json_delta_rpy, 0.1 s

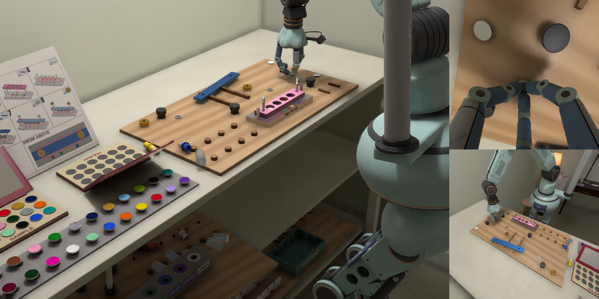R 461 -224 42, 1 -1 -100, 11 99 0, 8, tips 0 -12 146, 10 6 146, -10 6 146. Base. Camera -527 1275 779, 56 -66 -50, -77 -64 -1

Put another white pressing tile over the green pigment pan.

{"arm": {"position": {"x": -8.8, "y": 20.3, "z": 5.2}, "rotation": {"roll": 0.1, "pitch": 0.1, "yaw": -2.3}, "grip": 0.00, "thumb": {"thumb_x": 0.0, "thumb_y": 1.0, "thumb_z": -0.5}, "index": {"index_x": -1.0, "index_y": -0.6, "index_z": -1.0}, "middle": {"middle_x": 1.1, "middle_y": -0.5, "middle_z": -0.9}}}
